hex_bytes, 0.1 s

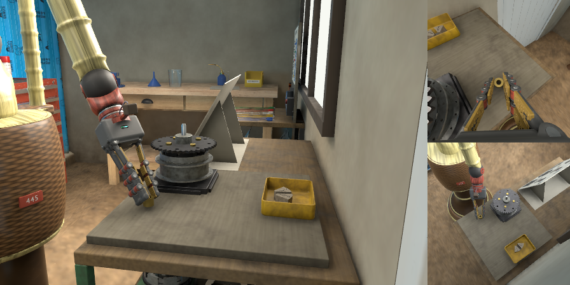R -147 298 733, 45 79 -43, -70 0 -72, 22. Base. Camera 353, 0 25 97, 100 0 0

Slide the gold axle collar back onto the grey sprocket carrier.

8727D77568178067EFEDB800800800
